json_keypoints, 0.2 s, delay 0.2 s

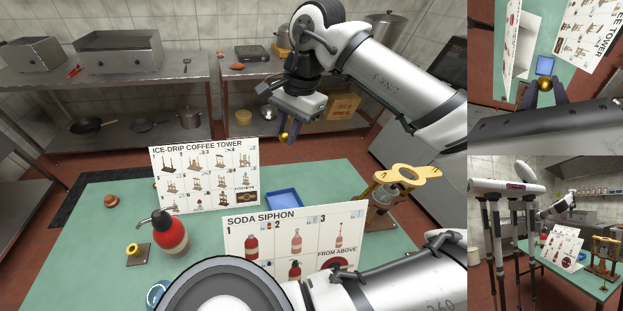R 576 -180 1193, 0 0 -100, 86 51 1, 28. Base. Head -7 46. Camera 250 -10 1475, 69 -8 -72, -12 -99 0
{"arm": {"points": [575.0, -180.8, 1313.5, 555.0, -192.4, 1193.3, 596.1, -168.1, 1193.6]}, "base": [0.0, 0.0, 0.000], "head": [-0.122, 0.799]}

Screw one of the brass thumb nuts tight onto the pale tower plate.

{"arm": {"points": [556.8, -297.9, 1310.8, 548.3, -303.3, 1190.8, 566.2, -292.7, 1190.8]}, "base": [-0.2, -0.1, 0.000], "head": [-0.124, 0.798]}
